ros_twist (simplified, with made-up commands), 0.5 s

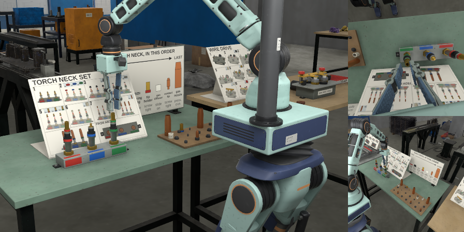R 527 247 184, 0 0 -100, -17 99 0, 23. Base. Camera -822 1045 586, 75 -60 -28, -62 -78 0

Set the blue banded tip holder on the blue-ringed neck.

twist: {linear: {x: 0.010, y: -0.225, z: 0.009}, angular: {x: 0.00, y: 0.00, z: 1.15}}
gripper: {position: 0.023}
cmd_vel: {linear: {x: 0.000, y: 0.000}, angular: {z: 0.000}}
